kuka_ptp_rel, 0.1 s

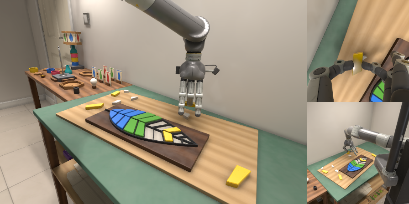R joints -50 86 -58 59 44 74 97, 713 271 77, 4 -7 -100, -50 -87 4, 19, tips 0 -23 159, 30 100 174, 0 20 160, -30 108 170. Torso joints 889. Base. Camera 356 -275 339, 31 87 -39, 95 -31 6

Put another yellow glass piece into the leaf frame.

PTP_REL {A1 -1.78, A2 -2.67, A3 1.51, A4 6.52, A5 1.12, A6 -3.63, A7 -6.12}
GRIP(4.5)
